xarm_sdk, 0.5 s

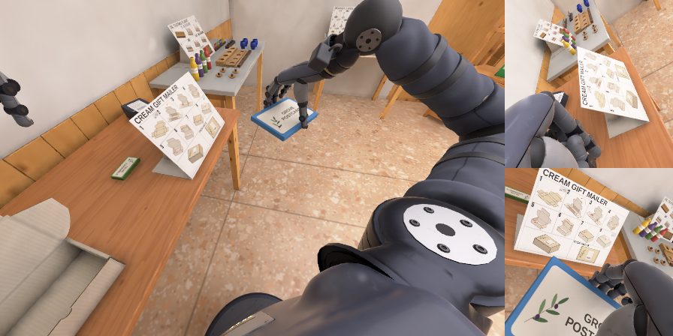R 419 -327 1127, 7 3 -100, 97 25 7, 96, tips 15 -14 122, 21 100 125, 4 100 125, -12 101 122, -27 93 108. L 458 110 1240, 9 -6 -99, -82 56 -11, 0, tips 21 -44 81, 18 -48 125, 6 -43 74, -10 -40 66, -22 -39 60. Base. Head -32 48. Camera 117 -43 1374, 57 -35 -74, -53 -85 0
right.set_servo_cartesian([419.5, -327.0, 1126.7, 175.9, -0.6, 104.4])
right.set_gripper_position(850)
right.move_thumb(14.6, -13.9, 122.4)
right.move_index(21.2, 100.0, 124.5)
right.move_middle(3.8, 100.4, 125.5)
right.move_ring(-12.1, 101.0, 121.7)
right.move_little(-27.1, 93.3, 107.6)
left.set_servo_cartesian([457.6, 109.9, 1239.8, -173.9, -0.1, -124.3])
left.set_gripper_position(0)
left.move_thumb(20.8, -44.2, 80.7)
left.move_index(17.6, -47.8, 124.6)
left.move_middle(5.9, -43.4, 74.5)
left.move_ring(-9.9, -40.2, 66.5)
left.move_little(-22.0, -38.9, 60.0)
base.move(0.0, 0.0, 0.0)
head.move(-32.0, 48.1)

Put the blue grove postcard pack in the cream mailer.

right.set_servo_cartesian([420.4, -325.2, 1126.7, 175.9, -0.5, 104.4])
right.set_gripper_position(746)
right.move_thumb(14.8, 11.0, 127.3)
right.move_index(21.1, 86.7, 126.6)
right.move_middle(4.6, 92.0, 125.4)
right.move_ring(-11.7, 98.2, 122.3)
right.move_little(-27.3, 93.9, 107.5)
left.set_servo_cartesian([457.3, 112.6, 1239.6, -173.9, -0.1, -124.3])
left.move_thumb(21.3, -44.5, 80.6)
left.move_index(17.3, -48.2, 124.3)
left.move_middle(5.8, -43.4, 75.2)
left.move_ring(-9.9, -40.2, 66.4)
left.move_little(-22.7, -38.4, 60.5)
base.move(-0.3, 0.0, 14.4)
